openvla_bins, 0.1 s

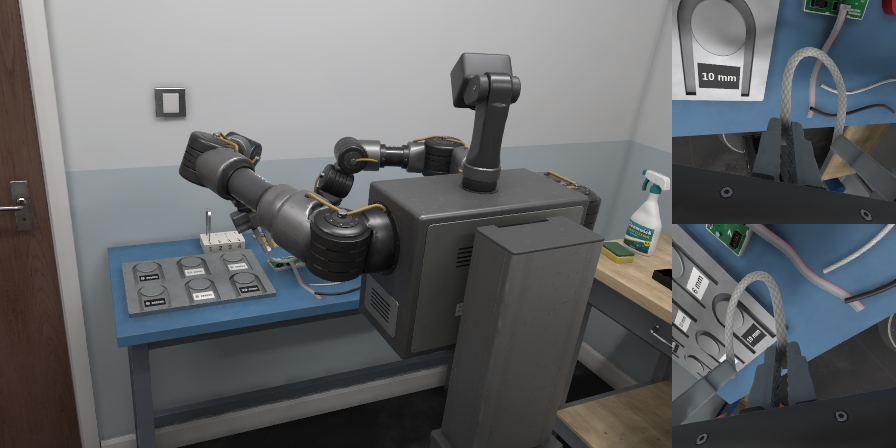R -94 63 1549, -45 83 32, 88 48 -2, 8. L -183 60 1540, 34 86 38, 89 -43 18, 8. Base. Camera 810, 6 -92 -39

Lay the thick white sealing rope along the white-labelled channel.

128 128 128 128 128 128 0 128 128 128 128 128 128 0 130 128 128
